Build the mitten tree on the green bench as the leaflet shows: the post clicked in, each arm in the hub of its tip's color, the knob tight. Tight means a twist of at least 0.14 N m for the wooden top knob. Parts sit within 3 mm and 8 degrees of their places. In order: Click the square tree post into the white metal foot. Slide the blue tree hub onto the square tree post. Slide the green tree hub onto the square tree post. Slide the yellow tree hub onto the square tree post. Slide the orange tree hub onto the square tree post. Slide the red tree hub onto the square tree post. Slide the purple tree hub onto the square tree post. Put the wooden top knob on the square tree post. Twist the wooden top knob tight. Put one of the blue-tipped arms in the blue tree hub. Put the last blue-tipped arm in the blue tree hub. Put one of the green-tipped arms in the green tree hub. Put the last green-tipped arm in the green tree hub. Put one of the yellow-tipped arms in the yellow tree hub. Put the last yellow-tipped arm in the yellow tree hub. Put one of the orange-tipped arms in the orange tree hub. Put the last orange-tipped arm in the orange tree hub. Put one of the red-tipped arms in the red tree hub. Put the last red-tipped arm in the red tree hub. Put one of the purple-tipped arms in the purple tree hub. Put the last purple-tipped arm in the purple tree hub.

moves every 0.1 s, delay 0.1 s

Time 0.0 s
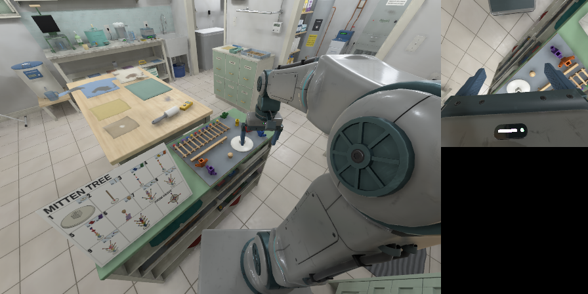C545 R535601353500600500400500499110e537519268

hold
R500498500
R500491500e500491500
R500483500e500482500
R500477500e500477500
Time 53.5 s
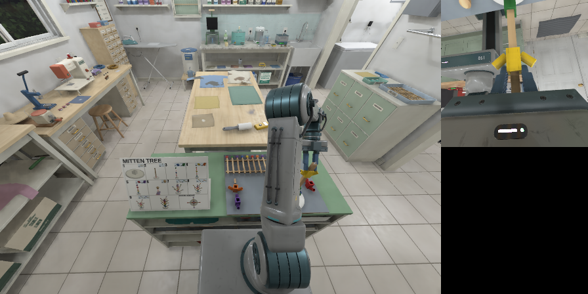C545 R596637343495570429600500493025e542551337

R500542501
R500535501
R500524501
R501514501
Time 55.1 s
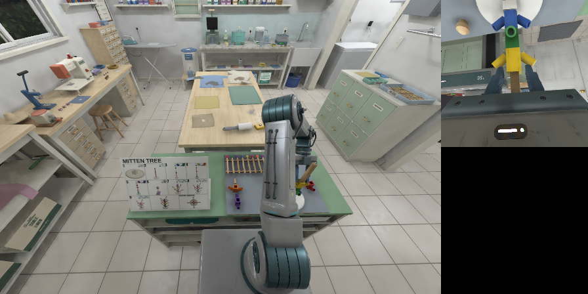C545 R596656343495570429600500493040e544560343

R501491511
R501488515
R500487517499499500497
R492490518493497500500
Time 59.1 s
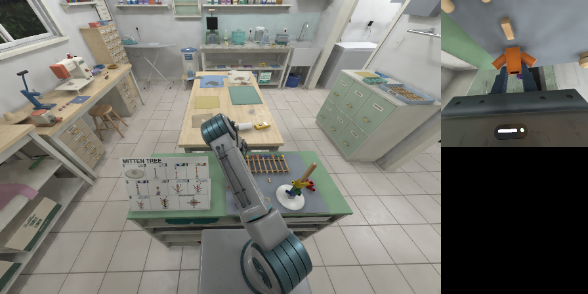C545 R520684353492571430599500488025e498575343

R514459500501492503500
R525451499502486504500
R534448497502479506500
R541449497501474507500
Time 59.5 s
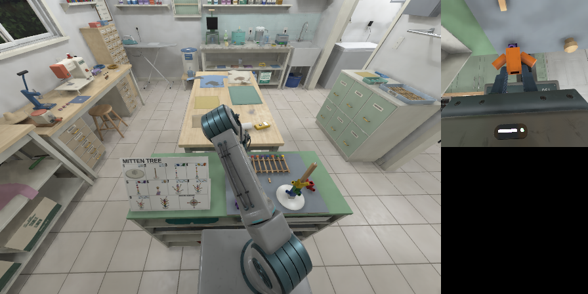C545 R527666352499572431600505504025e501560335

R545450496501472506500
R546451494501472505500
R545451492501472505500
R545450492501472504500
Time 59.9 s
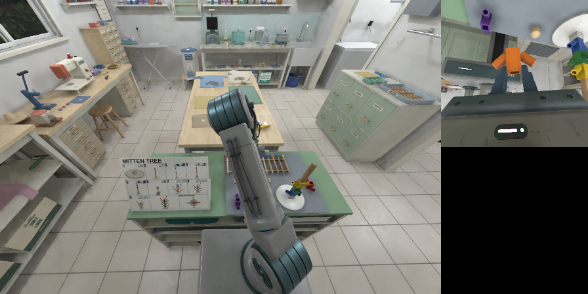C545 R543648351516575435592513538025e506548327

R545450492501472502500
R545449492502473500500
R544449493502473498500
R545450494503472497500
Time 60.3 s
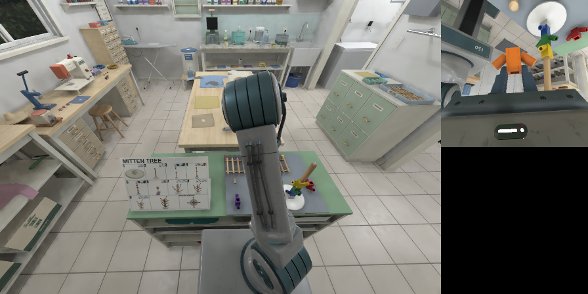C545 R562627348537577449569515571025e515532309

R548453494504471495500
R551457493505470492500
R550472493504471491500
R545488493504474491500
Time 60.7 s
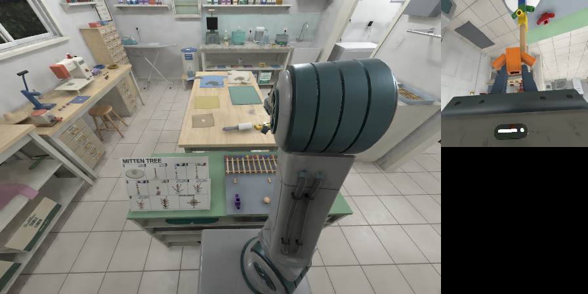C545 R582607345559577474534506594025e530521285

R530501496503483493500
R515507498502491496500
R504507500
R500503501500499499500
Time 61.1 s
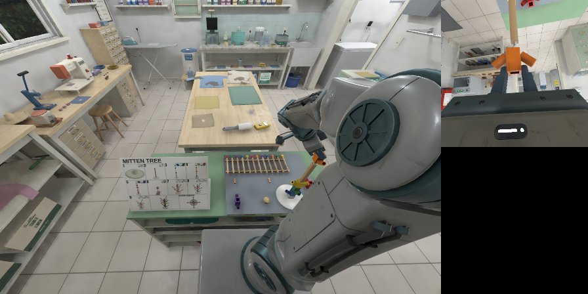C545 R595606343570571494508500600025e540519272

hold
R500500500
hold
R501502500
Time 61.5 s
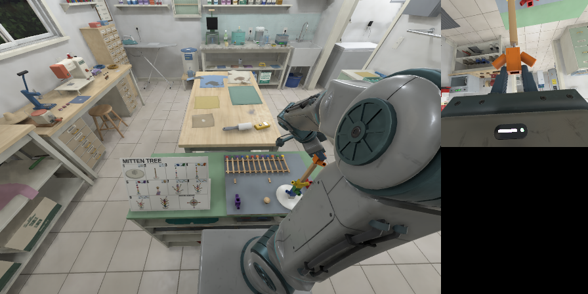C545 R595606343571571495507500600025e540519272

R502504501
R503505502
R502505502501499499500
R501505501
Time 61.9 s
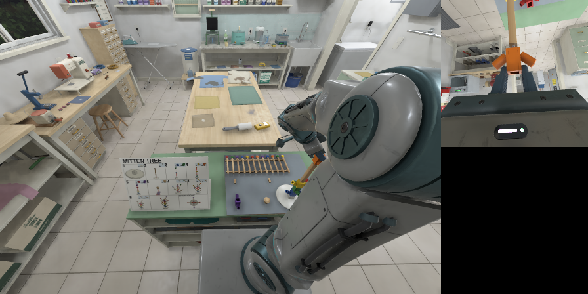C545 R596608343571570495507500600025e539519274

R500505500
R500505500
R500506500
R500506500
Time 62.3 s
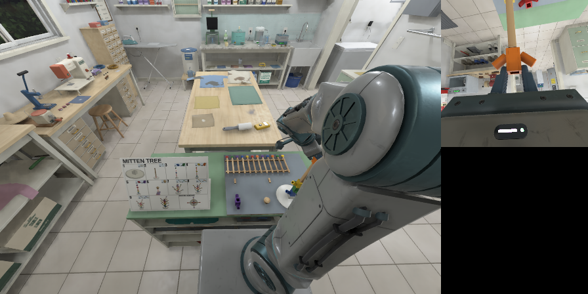C545 R596610344571570496506499600025e538519275

R500506500
R500506500
R501504500
hold
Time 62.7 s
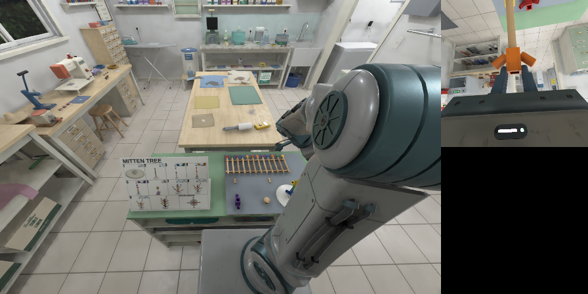C545 R596613344571570496506499600025e537519277

hold
hold
hold
R500508500
R500517500
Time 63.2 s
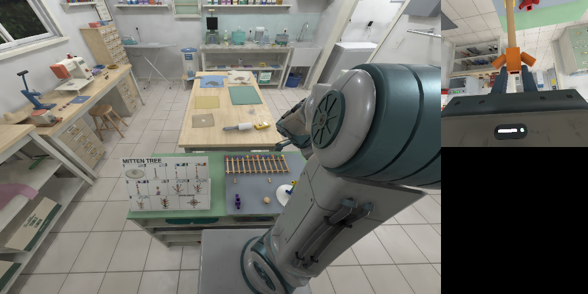C545 R596613344571570496506499600025e537520278

R501529501
R501538501
R501543501
R501544501
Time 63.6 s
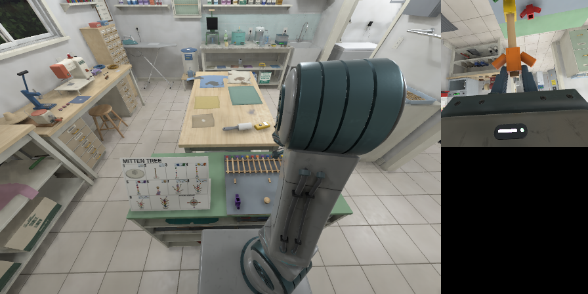C545 R596627344571570495507500600025e530522289

R501540501
R501534501
R501524501
R501515501
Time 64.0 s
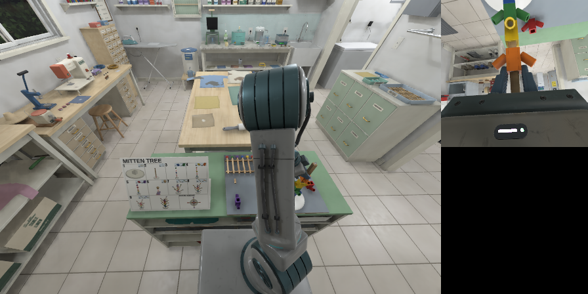C545 R596643343571571495507500600025e519531309

hold
hold
hold
R501500501500500499515
hold
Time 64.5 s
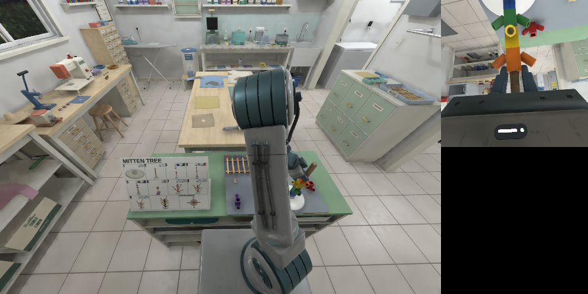C545 R596645343571571495507500600025e518532311

hold
hold
R497497502
R492492502
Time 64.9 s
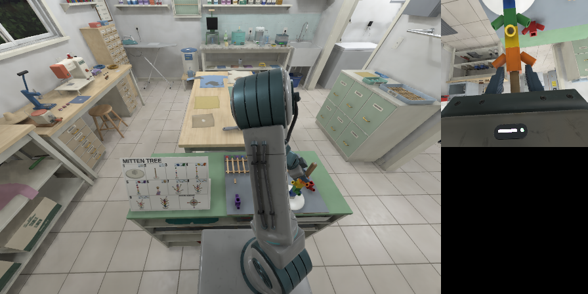C545 R596645343571570495507500600039e518532311

R487489502
R484488500
R482493506502503500500
R480502514505509500500
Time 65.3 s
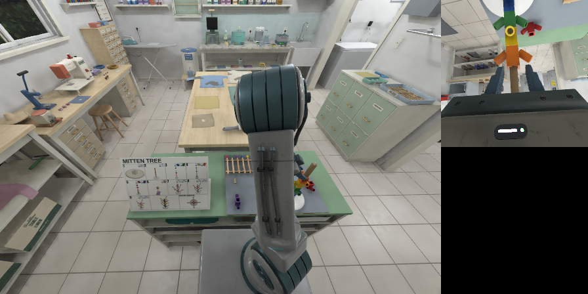C545 R590640345571570495508498600040e518529304

R486514526508518501500
R498526538511530502500
R515535539510538505500
R530540531506540509500
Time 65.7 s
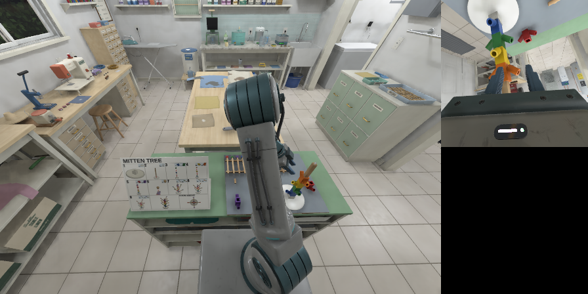C545 R587648357566573481540487591040e515536316

R541539520502539511500
R548537511498537510500
R551534507495534507500
R553531505493532504500e569563533
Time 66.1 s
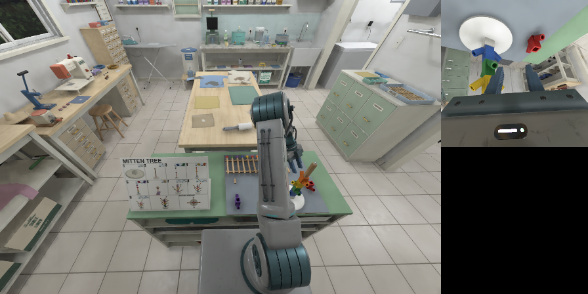C545 R607666365533579448587497550040e542563346

R550528503492529501500
R544527500492524499500
R530522498493516498500
R517516496496508498500
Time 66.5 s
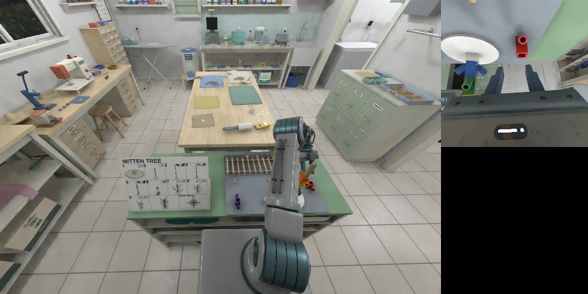C545 R624676366512573432598501518040e561584352

R508509497
hold
R500500500500500500500
hold
hold
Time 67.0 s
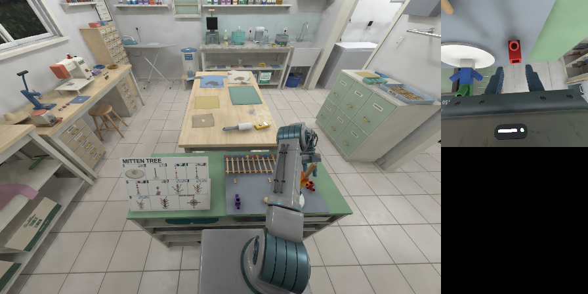C545 R627680365510571430599500514040e567593353

R501504495
R502510490
R503516486
R502520485
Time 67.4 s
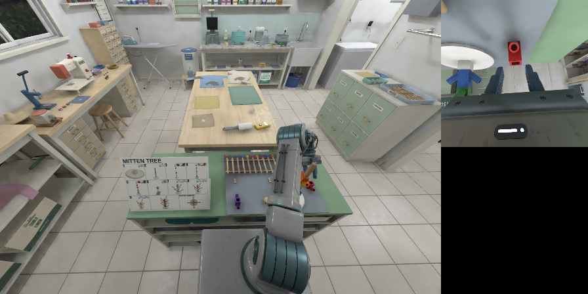C545 R627684361510571430599500514040e567594353

R502523487
R502523491
R501517495
R500510498500500500460
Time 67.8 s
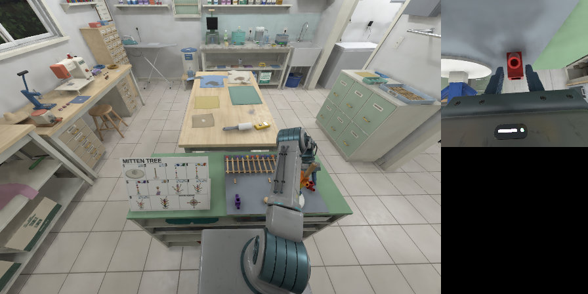C545 R628692357510571430599500514040e568597354

R500504499
hold
hold
R500500500
R500494500
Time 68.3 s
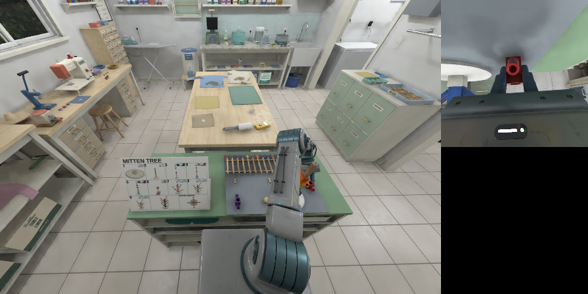C545 R628693357509571430599500514026e569598354

R500486500
R499475499
R498468499501498501500
R494456499502493502500
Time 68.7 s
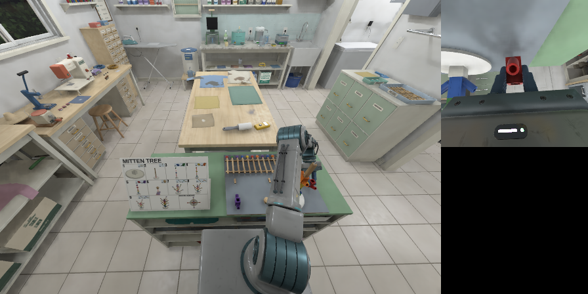C545 R628686357510571430599500514026e567594353

R490446497503488503500
R486440496504483504500e473435479
R485439495504480504500e472434472
R484439495504478504500
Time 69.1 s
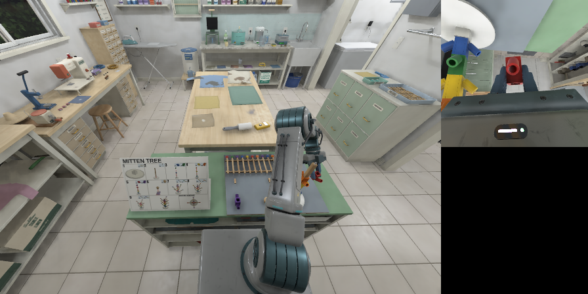C545 R623663356520575437594503534026e558572348

R483440496503477504500
R484439496503476502500
R485439495502475501500
R485439494501474500500
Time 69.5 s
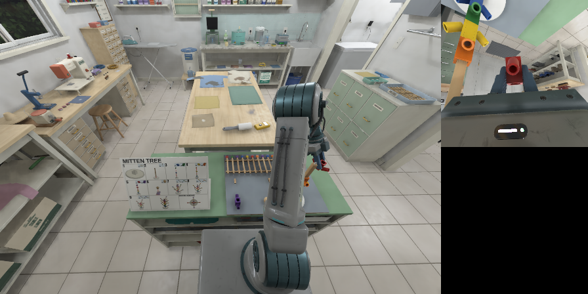C545 R616634354539580454573504568026e543540325

R483440493501472498500
R479445489500468496500
R474454484499466493500
R471473480499468491500
